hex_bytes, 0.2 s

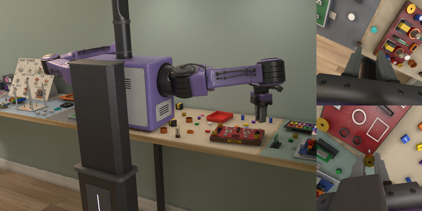R 433 518 1495, 0 100 0, -38 0 93, 22. L -204 417 1759, 0 100 0, 97 0 -23, 32. Base. Camera 600, -1 28 96, 100 5 0

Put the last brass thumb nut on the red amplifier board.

7FC80182C800800800FFA800800800800800800A88800800800
